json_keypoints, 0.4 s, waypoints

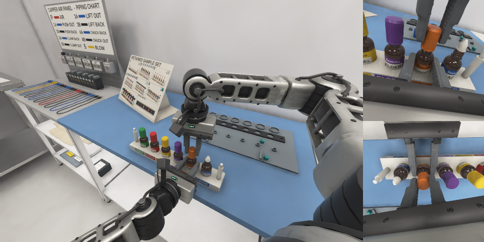R 365 -263 101, 0 0 -100, 80 61 0, 22. L 363 -260 45, 42 -89 -17, -90 -43 0, 32. Base. Camera 113 -50 423, 69 -47 -55, -57 -82 0
{"right": {"points": [364.4, -263.2, 221.2, 348.2, -276.0, 101.1, 381.6, -250.5, 101.3]}, "left": {"points": [313.1, -153.5, 65.9, 340.0, -271.5, 45.3, 386.8, -249.5, 45.3]}, "base": [0.0, 0.0, 0.000]}

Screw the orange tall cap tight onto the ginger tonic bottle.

{"right": {"points": [364.6, -262.7, 218.4, 355.1, -260.7, 98.3, 374.9, -265.7, 98.4]}, "left": {"points": [312.9, -153.9, 66.2, 353.9, -265.2, 45.2, 372.0, -256.7, 45.3]}}
